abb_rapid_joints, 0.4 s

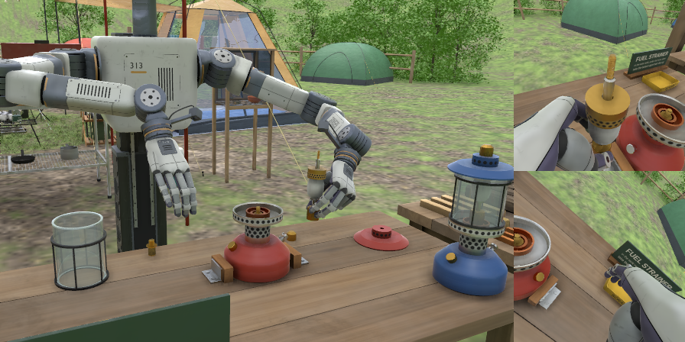R joints 89 32 -97 106 -125 71 -104, 562 -61 183, -7 1 -100, 99 11 -7, 96, tips 15 -27 114, 21 121 114, 4 121 115, -13 122 112, -28 118 92. L joints 48 58 -56 82 109 -44 2, 602 267 138, -13 -63 -76, -98 20 0, 21, tips 14 -25 125, 23 -60 125, 5 -63 126, -10 -43 55, -22 -42 51. Torso joints 697. Base. Camera 1548 -340 524, -87 42 -26, 43 90 2
T_ROB_R: MoveAbsJ [88.6,32.3,-97.5,106.1,-125.3,70.7,-104.2], vmax, fine, tool0;
T_ROB_R: g_MoveTo 96.0;
T_ROB_R: Set_thumb [15.1,-26.5,114.4];
T_ROB_R: Set_index [21.3,121.1,114.4];
T_ROB_R: Set_middle [3.8,121.1,115.5];
T_ROB_R: Set_ring [-12.6,121.5,112.1];
T_ROB_R: Set_little [-28.4,117.8,91.6];
T_ROB_L: MoveAbsJ [48.1,58.3,-56.0,82.2,109.2,-44.2,2.2], vmax, fine, tool0;
T_ROB_L: g_MoveTo 21.1;
T_ROB_L: Set_thumb [14.2,-25.1,124.6];
T_ROB_L: Set_index [23.3,-59.7,125.0];
T_ROB_L: Set_middle [5.2,-62.6,125.8];
T_ROB_L: Set_ring [-10.0,-42.6,55.5];
T_ROB_L: Set_little [-21.9,-41.8,50.7];
Set_torso [696.9];
Set_base [0.0,0.0,0.0];

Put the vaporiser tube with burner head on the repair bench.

T_ROB_R: MoveAbsJ [87.8,16.0,-97.2,95.1,-128.2,68.3,-106.2], vmax, fine, tool0;
T_ROB_R: Set_thumb [14.8,-27.6,113.7];
T_ROB_R: Set_index [21.2,121.1,114.4];
T_ROB_R: Set_middle [3.9,121.5,115.3];
T_ROB_R: Set_ring [-12.6,120.9,112.5];
T_ROB_R: Set_little [-28.9,118.0,91.6];
T_ROB_L: MoveAbsJ [42.0,53.4,-51.7,63.4,118.8,-48.9,-20.2], vmax, fine, tool0;
T_ROB_L: g_MoveTo 6.7;
T_ROB_L: Set_thumb [17.5,-54.4,114.6];
T_ROB_L: Set_index [21.2,-47.5,120.3];
T_ROB_L: Set_middle [5.5,-47.4,118.9];
T_ROB_L: Set_ring [-10.2,-42.5,55.6];
T_ROB_L: Set_little [-21.2,-40.9,51.5];
Set_torso [698.6];
